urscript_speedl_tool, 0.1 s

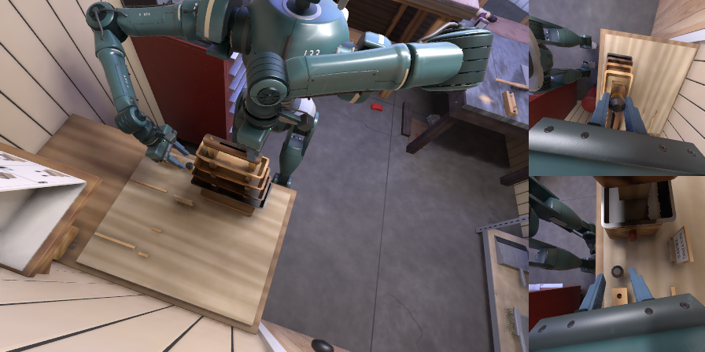R -191 748 404, 52 85 -8, -15 0 -99, 42. L 37 476 292, 0 100 1, -39 1 -92, 26. Base. Camera 828, 11 90 43, 99 -12 0

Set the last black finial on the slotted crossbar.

speedl(in_tool([0.000, 0.000, 0.000, 0.00, 0.00, 0.00]), a=5) # right
rq_move(159) # right
speedl(in_tool([0.001, 0.000, 0.000, -0.02, -0.06, 2.01]), a=5) # left
rq_move(255) # left
set_base([0.000, 0.000, 0.00])
